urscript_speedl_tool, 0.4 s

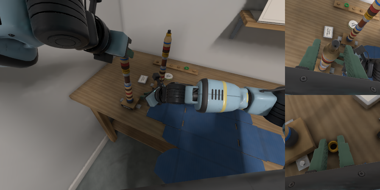R 10 440 379, -55 65 52, 69 0 73, 19. L -63 180 342, 28 64 71, 93 0 -36, 43. Base. Head -6 49. Camera 1258, 0 75 66, 100 0 0

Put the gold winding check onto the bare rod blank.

speedl(in_tool([0.122, 0.005, -0.136, 0.00, 0.00, 0.00]), a=5) # right
rq_move(220) # right
speedl(in_tool([-0.127, -0.002, -0.079, -0.02, 0.00, 0.01]), a=5) # left
rq_move(154) # left
set_base([0.000, 0.000, 0.000])
set_head([0.00, 0.00])
